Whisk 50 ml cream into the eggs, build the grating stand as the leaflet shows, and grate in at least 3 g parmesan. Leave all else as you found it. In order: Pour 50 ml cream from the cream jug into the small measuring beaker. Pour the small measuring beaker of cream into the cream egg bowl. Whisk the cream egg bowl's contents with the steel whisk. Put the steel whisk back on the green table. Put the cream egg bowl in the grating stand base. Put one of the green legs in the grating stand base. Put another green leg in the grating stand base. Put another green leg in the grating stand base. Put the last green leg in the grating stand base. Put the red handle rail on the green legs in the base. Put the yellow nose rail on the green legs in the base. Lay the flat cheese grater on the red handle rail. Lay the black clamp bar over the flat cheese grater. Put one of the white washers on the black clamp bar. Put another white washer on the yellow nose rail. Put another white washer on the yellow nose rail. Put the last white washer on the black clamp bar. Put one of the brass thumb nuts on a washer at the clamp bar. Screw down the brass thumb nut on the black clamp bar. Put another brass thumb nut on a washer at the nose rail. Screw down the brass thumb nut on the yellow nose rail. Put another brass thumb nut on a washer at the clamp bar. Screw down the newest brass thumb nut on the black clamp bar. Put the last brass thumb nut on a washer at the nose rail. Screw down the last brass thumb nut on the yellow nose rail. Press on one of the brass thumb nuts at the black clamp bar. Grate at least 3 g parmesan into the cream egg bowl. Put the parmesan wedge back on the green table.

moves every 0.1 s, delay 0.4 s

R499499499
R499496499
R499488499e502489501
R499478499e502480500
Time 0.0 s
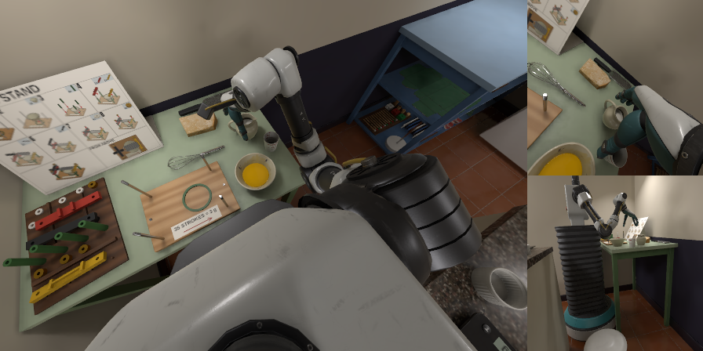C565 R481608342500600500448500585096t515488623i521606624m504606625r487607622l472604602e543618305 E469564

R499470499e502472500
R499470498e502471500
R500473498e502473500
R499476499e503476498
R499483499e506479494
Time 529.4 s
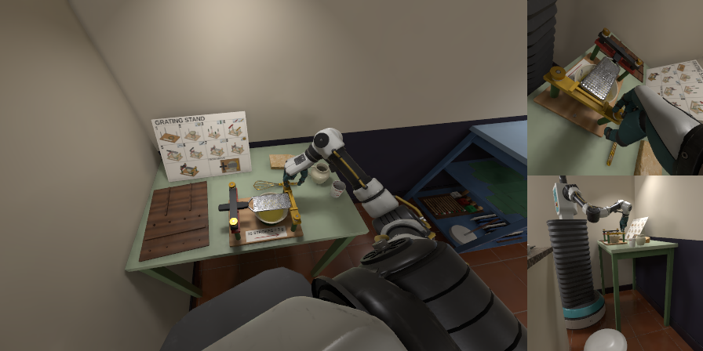C549 R530640361500600500401500484020t515522624i516571626m506544574r490540566l478539559e586606297 E474549

R497499505i501493500
R498498505i501493500
R500498505i501493499
R501499506i501493499
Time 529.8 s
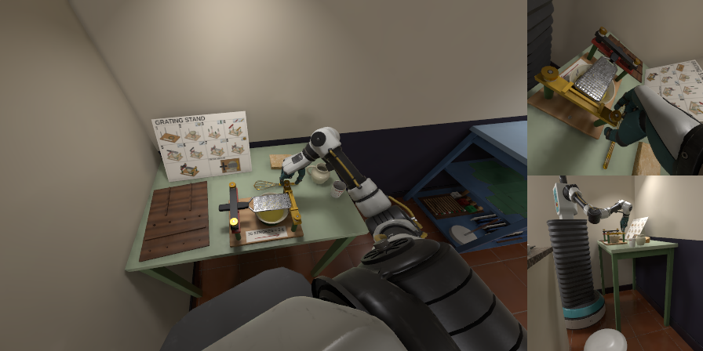C549 R528640362499600500401499485024t515522624i514578626m506544574r490540566l478539559e581609298 E474549

R502499506i501493499
R503499506
R505498505i500492499
R507498505i500491499
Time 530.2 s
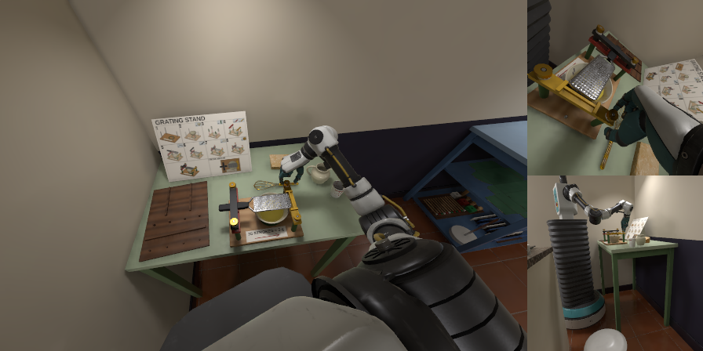C549 R527640364499600500401499485022t515522624i515575626m506544574r490540566l478539559e579609300 E474549

R508498503
R507499501i501491499
R507499499
R508499497i502491498
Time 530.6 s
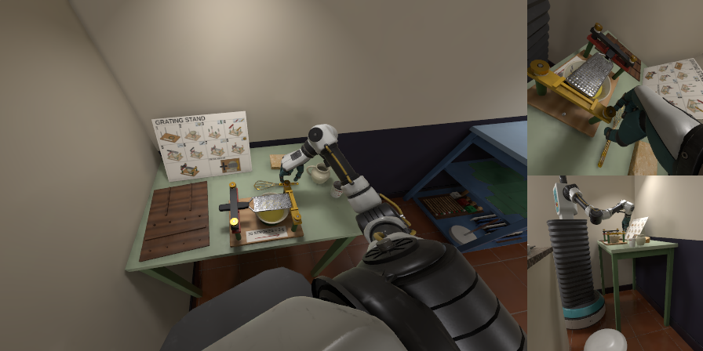C549 R528640367499600500401499485023t515522624i515575626m506544574r490540566l478539559e578609301 E474549

R508499496
R506498496i501499500
R505498494i501501500
R504498493i500503501
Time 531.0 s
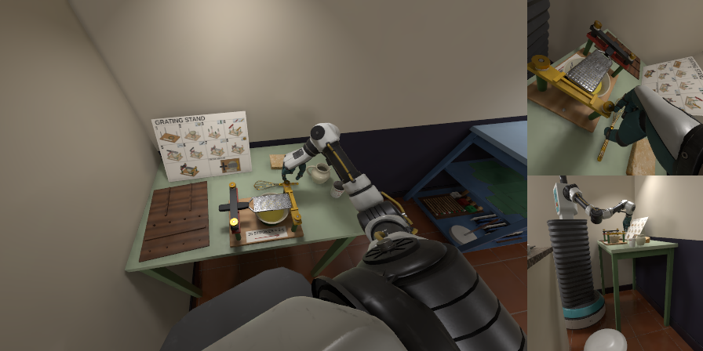C549 R531640368500600500401500485020t515522624i515569625m506544574r490540566l478539559e580608301 E474549

R503499493i500504501
R503499493i499505501
R501499492i499506501
R500499491i500506501
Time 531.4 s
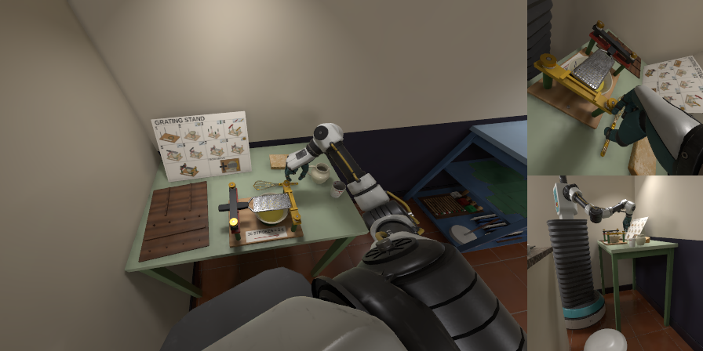C549 R533640367500600500401500485017t515522624i516565624m506544574r490540566l478539559e582606301 E474549

R499499491i500507501
R497499491i500508501
R496499492i499508501
R495499493i499509501
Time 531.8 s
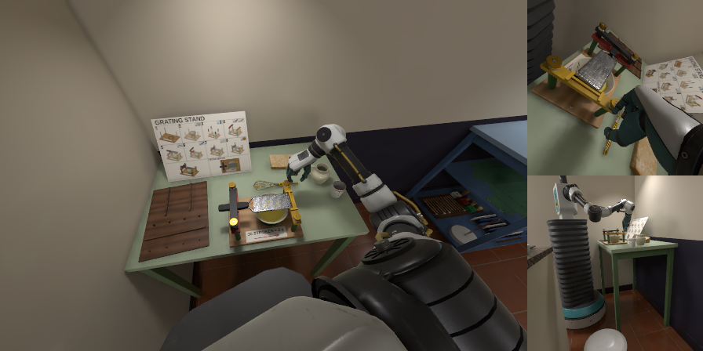C549 R534640365500600500401500485018t515522624i515567625m506544574r490540566l478539559e585605299 E474549

R493499494
R492499494i499510501
R490499495i499511501
R489499496i499513502
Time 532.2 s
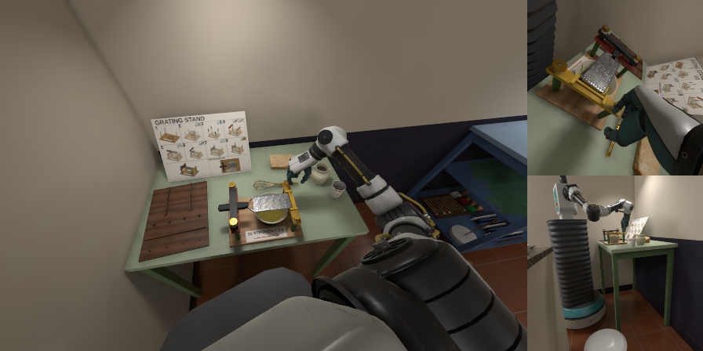C549 R534640363500600500401500485019t515522624i515568625m506544574r490540566l478539559e588604297 E474549

R489499497i499515502
R488499499i499517502
R488499500i499520502
R498499500500500500500i498522502
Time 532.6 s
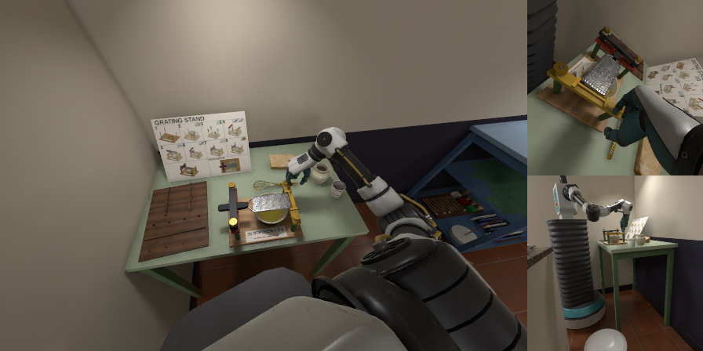C549 R532640361500600500401500485018t515522624i516565624m506544574r490540566l478539559e587605297 E474549

R501499499i497525502
R502499501
hold
Ri499500500
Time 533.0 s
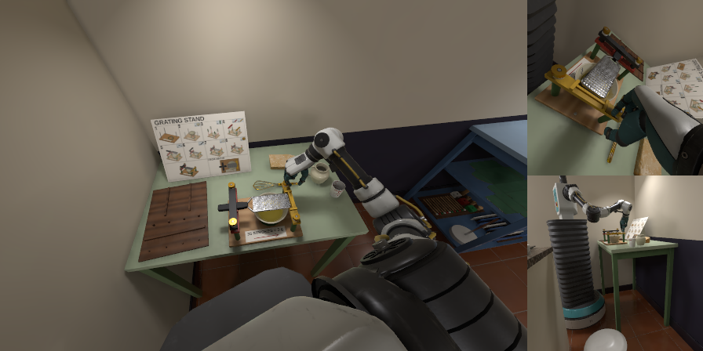C549 R530640361500600500401500485016t515522624i517562624m506544574r490540566l478539559e585606297 E474549

Ri501488500
Ri501485499
Ri501484499
Ri501485498
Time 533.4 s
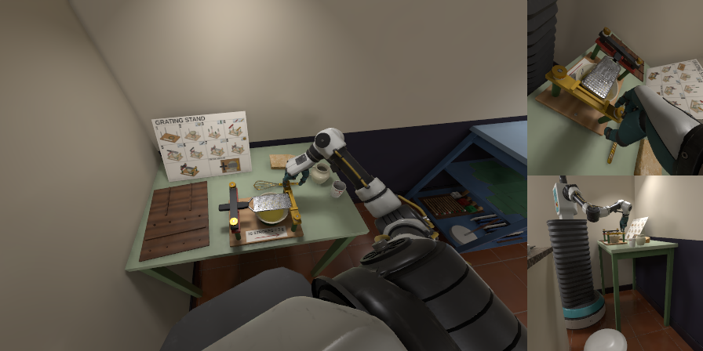C549 R532640361500600500401500485028t515522624i514586626m506544574r490540566l478539559e587605297 E474549

Ri501485498
Ri501485498
Ri501485498
Ri500484498
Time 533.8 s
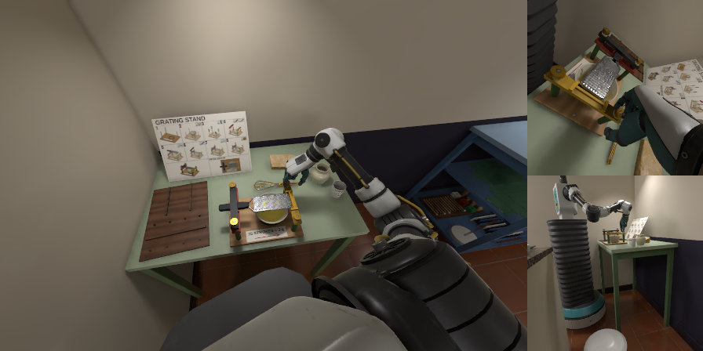C549 R531640361500600500401500485025t515522624i515580626m506544574r490540566l478539559e587605297 E474549

R501497500500500500500
R501483493500499501500
R502467487499497501500i499504501
R503468487i499509501
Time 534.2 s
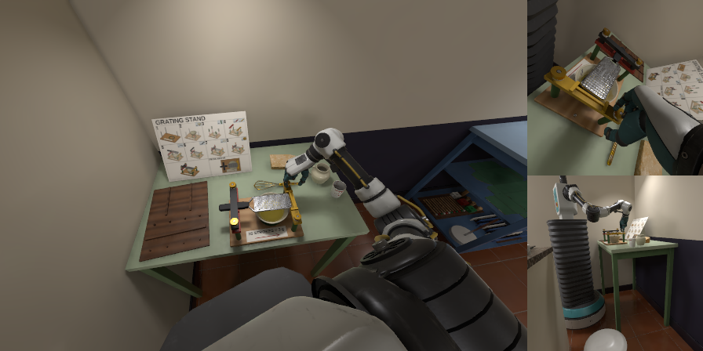C549 R532640361500600500401500485018t515522624i516567625m506544574r490540566l478539559e588605297 E474549

R501483493499499501500
Ri500506501
hold
R499499500
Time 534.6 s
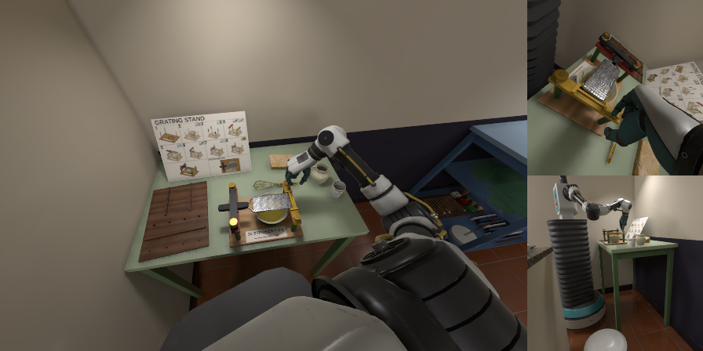C549 R532633358499600499402499482017t515522624i515563624m506544574r490540566l478539559e594597297 E474549

hold
hold
B497505504
B490515513
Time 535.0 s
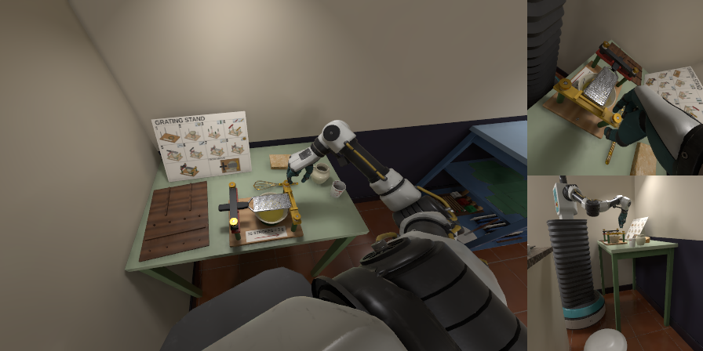C549 R533631357498600499402498482020t516522624i515571626m506544574r490540566l478539559e595596297 E474549

B482526524
B476535532
B472541537
B471542539
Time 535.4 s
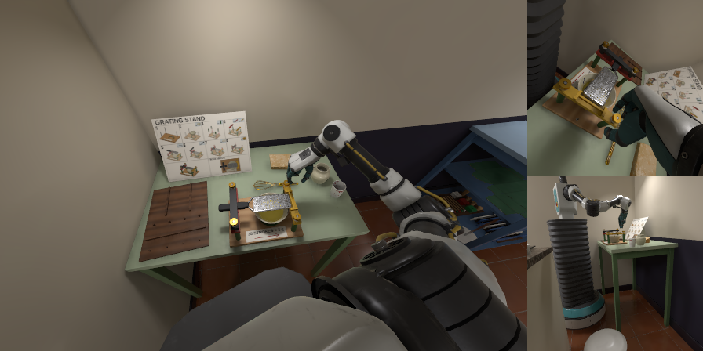C549 R532631357498600498402498482020t516522624i515571626m506544574r490540566l478539559e593596296 E474549

B473539537
B477533531
B483524523
B491513512
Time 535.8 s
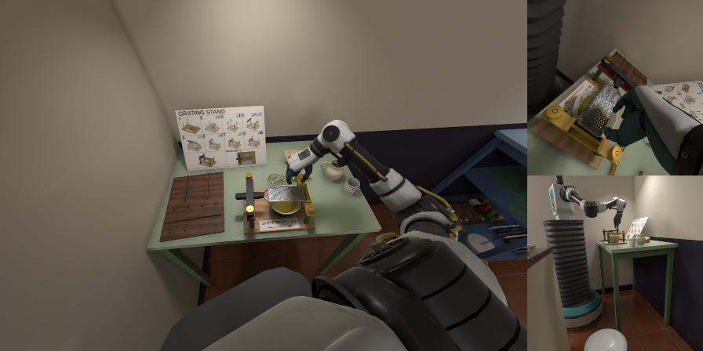C549 R532631356499600499402498482020t516522624i515571626m506544574r490540566l478539559e595596296 E474549

hold
hold
hold
hold
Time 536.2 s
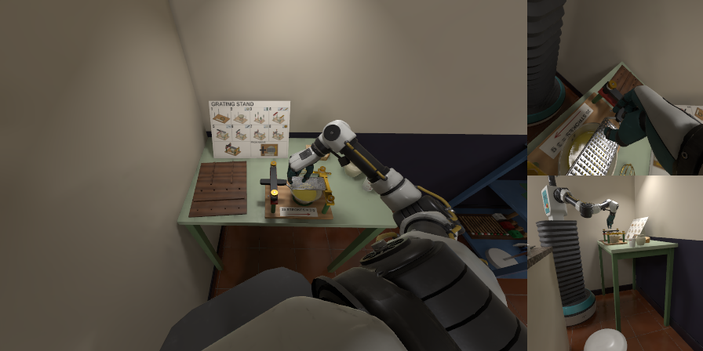C549 R534631358499600499402499482020t516522624i515571626m506544574r490540566l478539559e597596299 E474549

hold
hold
hold
hold
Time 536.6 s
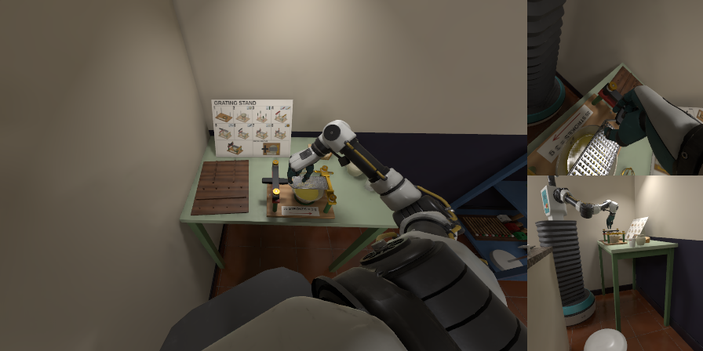C549 R533631357498600498402498482020t516522624i515571626m506544574r490540566l478539559e594596296 E474549

hold
hold
hold
R480490491503501500500
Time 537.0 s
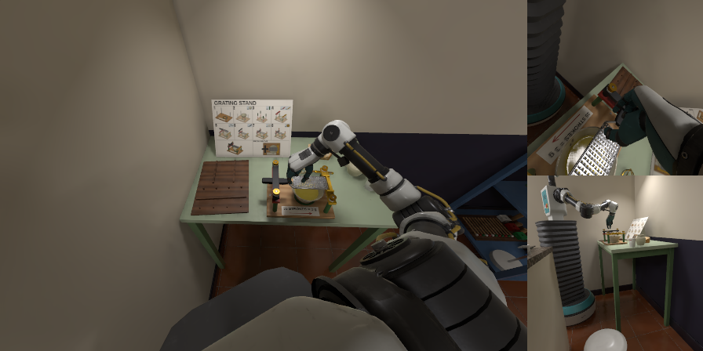C549 R533631357499600499402498482020t516522624i515571626m506544574r490540566l478539559e595596298 E474549

R462483483506501501500
R450482475504499500500
R454489475500496499500
R465501480497495499500
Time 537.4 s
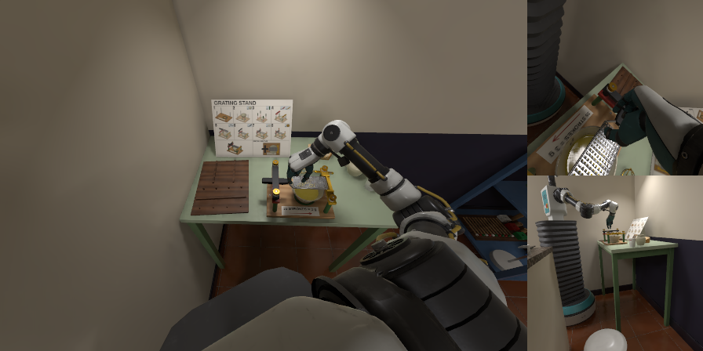C549 R533631357499600499402498482020t516522624i515571626m506544574r490540566l478539559e595597297 E474549

R478512488497495499500
R490518494
R497518497
R500512498
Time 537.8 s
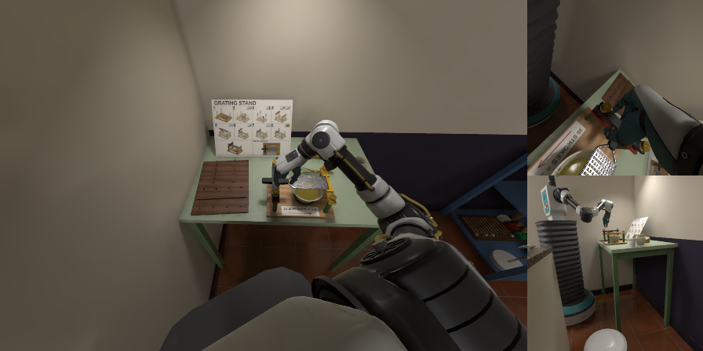C549 R516626349499600502402499480020t516522624i515571626m506544574r490540566l478539559e582610297 E474549

hold
hold
hold
hold
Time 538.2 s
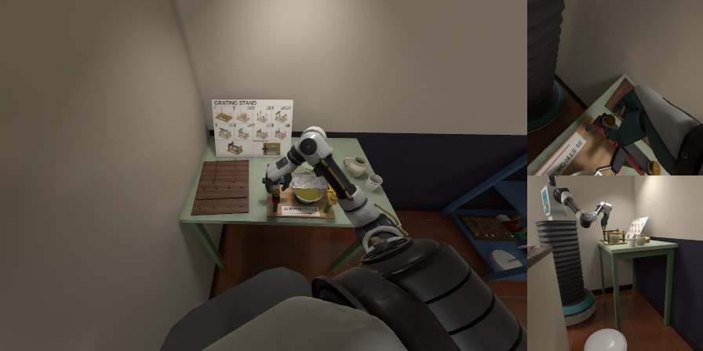C549 R513632347499600500403499477020t516522624i515571626m506544574r490540566l478539559e577615295 E474549

hold
R500498500
R502498500
R504498501
R506498501
R505498502
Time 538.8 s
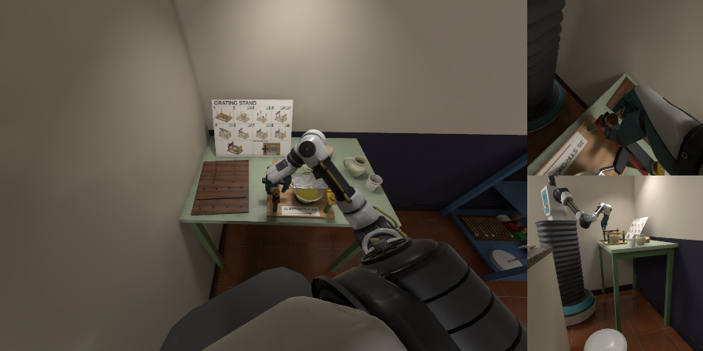C549 R513633347499600500403499477020t516522624i515571626m506544574r490540566l478539559e576615294 E474549

R503499503
R501499505i500497499
R501499506i500496499
R502499507i500495499
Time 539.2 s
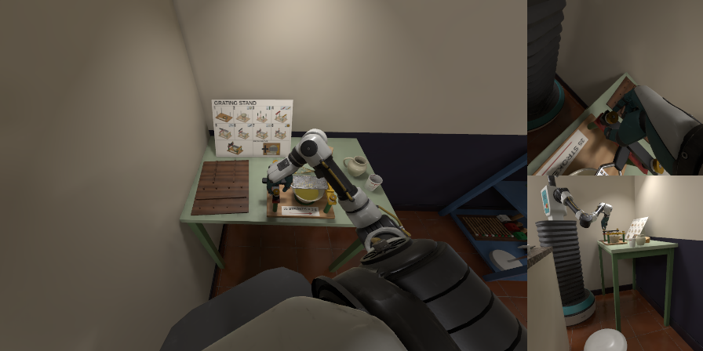C549 R514633347499600500403499477021t516522624i515572626m506544574r490540566l478539559e578614295 E474549

R503499507i500493499
R504499506i500492499
R505499504i501491499
R506498503i501491499
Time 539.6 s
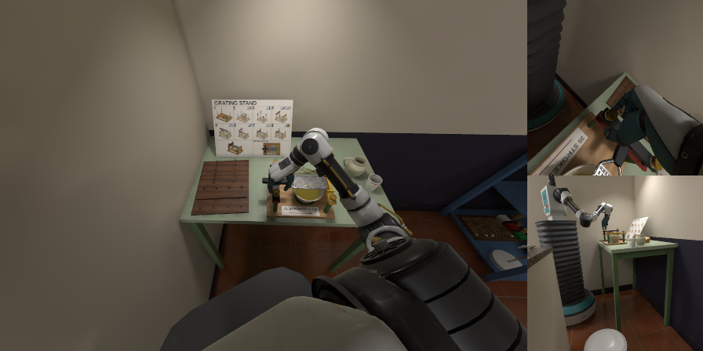C549 R516633349499600500403499477023t516522624i515576626m506544574r490540566l478539559e579613296 E474549

R507498502i501490499
R508499500
R508499499i502489498
R507499497i502493499
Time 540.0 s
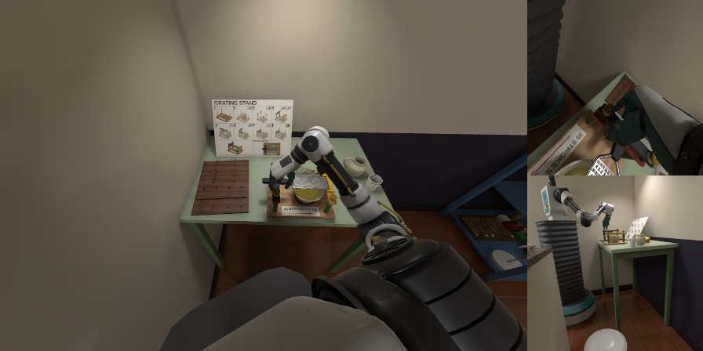C549 R517633351499600500403499477023t515522624i514576626m506544574r490540566l478539559e579612297 E474549

R506498495i502493499
R506499493
R504498494i501500500
R502499496i500503500
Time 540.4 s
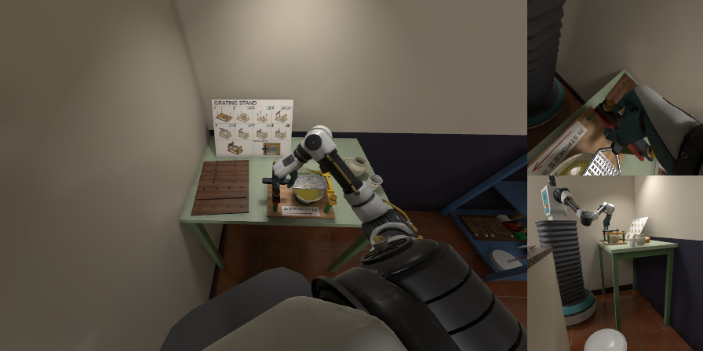C549 R519633352499600500403499477021t515522624i514571625m506544574r490540566l478539559e582610296 E474549

Ri499505501
Ri499506501
Ri499507501
Ri499508501
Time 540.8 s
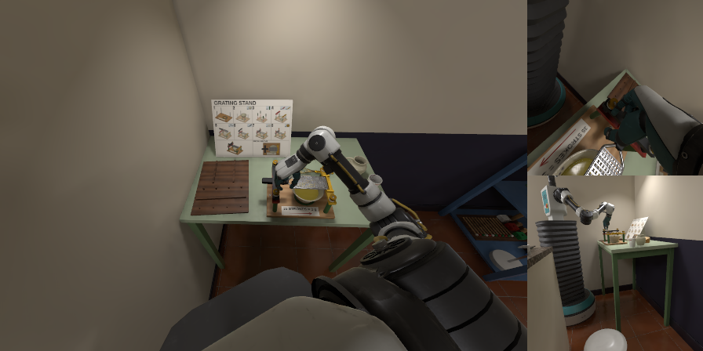C549 R521633351499600500403499477017t516522624i516564624m506544574r490540566l478539559e585608296 E474549

Ri498509501
Ri498509501
R498499498i498510502
R499499495i498511502
R499499493i498511501
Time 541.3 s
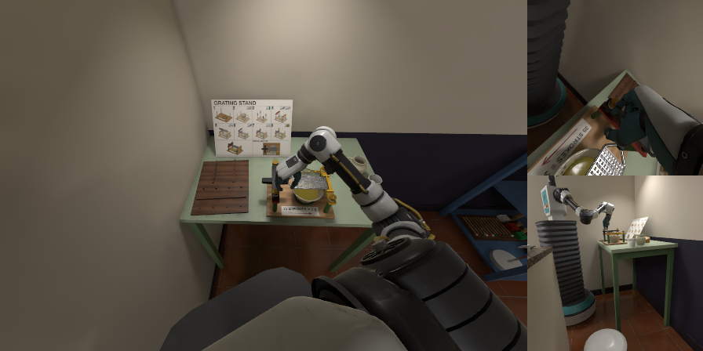C549 R522633351499600500403499477018t516522624i516566624m506544574r490540566l478539559e586607296 E474549

R498499492i499511501
R497499491i499511501
R497499490i499512501
R495500490i499513501
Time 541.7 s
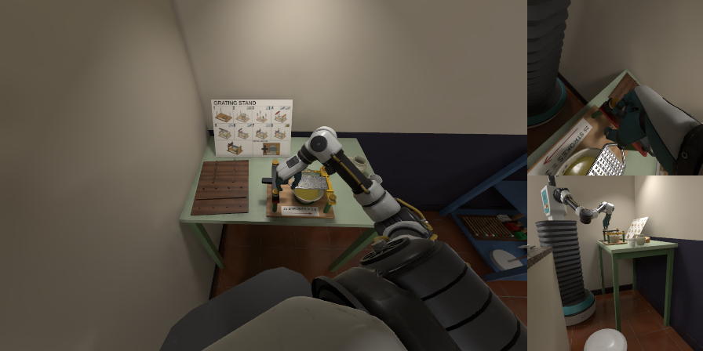C549 R522633350499600501403500477019t516522624i515568625m506544574r490540566l478539559e587606295 E474549

R494500490i500513501
R492500490i500515501
R491500493
R490499495i499515501
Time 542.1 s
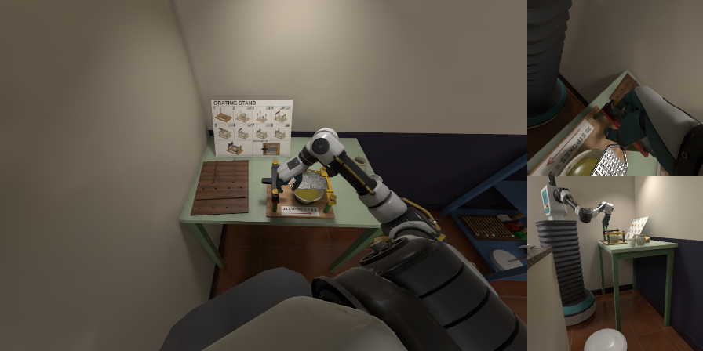C549 R522633348499600501403500477019t516522624i515568625m506544574r490540566l478539559e590604294 E474549

R489499497i498516501
R489499500
R491499501i498504500
R493499501i500492500
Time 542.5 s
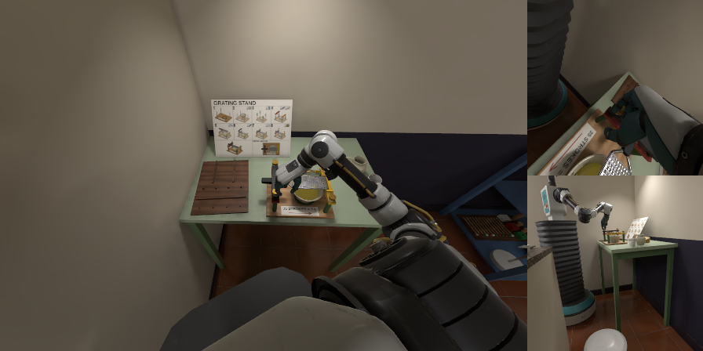C549 R520633345500600500403500477020t516522624i516571625m506544574r490540566l478539559e589606293 E474549

R494499501i501488499
R494499502
R494499503i501493499
R494498505
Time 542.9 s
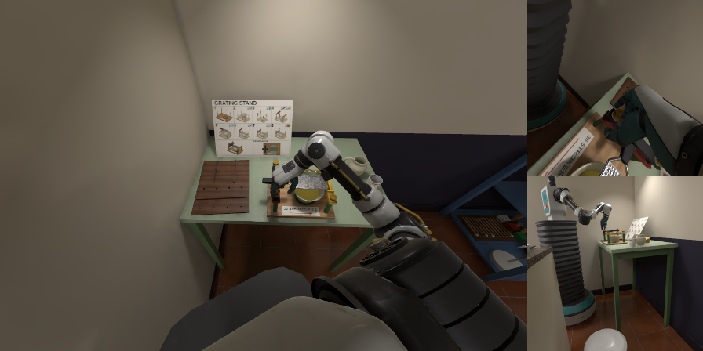C549 R518633345499600500403499477027t516522624i514584626m506544574r490540566l478539559e587608293 E474549

R495498506i500495500
R496499508i499495500
R498499508
R500499507i499494499
